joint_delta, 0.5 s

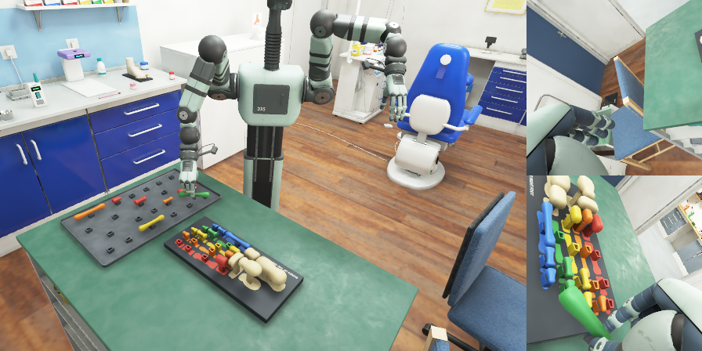R joints 134 -2 -24 123 -27 24 -11, 488 -278 128, 3 2 -100, 100 -2 3, 1, tips 14 30 104, 14 49 105, 6 38 52, -9 36 46. L joints 158 -16 -69 106 -70 -25 1, 436 353 428, 0 0 -100, -100 0 0, 81, tips 13 10 103, 18 -89 104, 3 -89 105, -11 -90 102. Torso joints 829. Base. Camera 1403 -106 796, -84 6 -54, 4 100 5

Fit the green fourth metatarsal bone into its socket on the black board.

R467415746324900355927499t501509497i501491497m500500500r500500500 B500500500
